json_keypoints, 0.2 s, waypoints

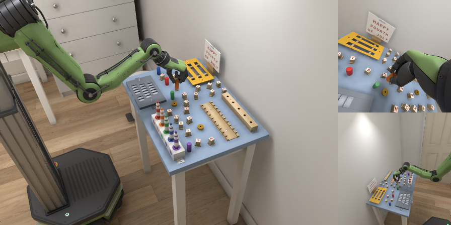R 587 -204 124, 2 5 -100, 97 -23 0, 10, tips 15 35 124, 24 59 125, 6 61 125, -10 42 57. Base. Camera 112 -1147 927, 30 66 -69, 89 -45 -4
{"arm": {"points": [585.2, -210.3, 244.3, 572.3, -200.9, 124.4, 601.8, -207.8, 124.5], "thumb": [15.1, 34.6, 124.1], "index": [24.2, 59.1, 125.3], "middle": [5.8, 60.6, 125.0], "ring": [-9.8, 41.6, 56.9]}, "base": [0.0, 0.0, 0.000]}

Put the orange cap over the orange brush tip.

{"arm": {"points": [543.8, -248.3, 265.0, 540.2, -238.1, 145.1, 558.7, -245.6, 145.6], "thumb": [16.2, 47.3, 120.2], "index": [22.8, 52.6, 123.3], "middle": [5.5, 53.9, 122.1]}}
